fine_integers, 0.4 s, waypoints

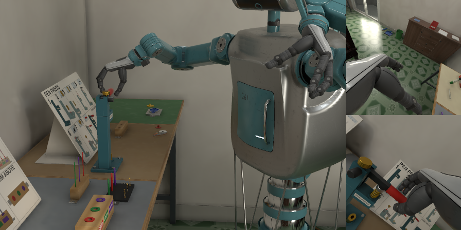R 476 -419 260, 23 -12 -97, 84 -48 26, 35, tips 14 22 124, 25 72 126, 7 72 125. L 347 427 441, 78 -1 -62, 25 -91 33, 96, tips 15 12 123, 21 -106 124, 4 -106 125. Base. Camera 1009 1256 628, -41 -88 -25, -91 42 0
47583,-41872,26009,25186,14673,2010,3486,1369,2227,12444,2467,7192,12557,674,7234,12507,34716,42740,44143,26090,5574,12574,9600,1512,1194,12311,2123,-10564,12425,406,-10617,12530,0,0,0

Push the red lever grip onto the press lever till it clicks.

46556,-41524,30125,25184,14679,2014,6999,1452,391,12446,2367,8992,12557,674,9034,12507,34722,42744,44152,26079,5577,12580,9600,1511,1192,12311,2123,-10561,12426,406,-10614,12531,-4,-7,-3
